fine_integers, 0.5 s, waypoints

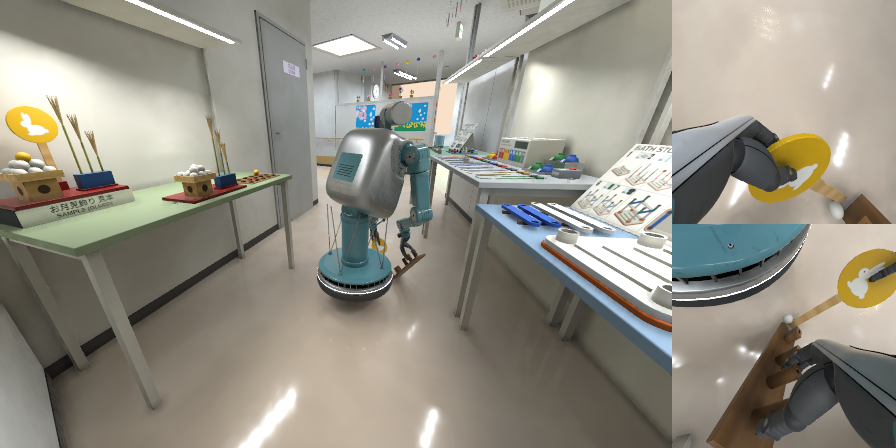R 360 -145 254, 15 -73 -67, 12 69 -72, 75, tips 14 2 125, 21 93 126, 3 91 126. L 383 178 204, 0 -66 -75, -17 -74 65, 3, tips 13 -38 124, 20 -56 125, 3 -56 125. Base. Camera -843 -1023 1036, 53 77 -37, 82 -57 -1
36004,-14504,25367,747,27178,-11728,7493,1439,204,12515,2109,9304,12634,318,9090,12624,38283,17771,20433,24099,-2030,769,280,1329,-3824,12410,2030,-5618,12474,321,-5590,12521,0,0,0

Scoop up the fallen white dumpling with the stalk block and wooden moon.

35954,-14226,25767,741,27199,-11729,5989,1432,3101,12319,1904,8032,12728,502,7467,12411,38267,17050,20833,24078,-2035,777,0,1633,-6716,11020,1964,-3741,11593,485,-4425,11910,-13,-19,-12
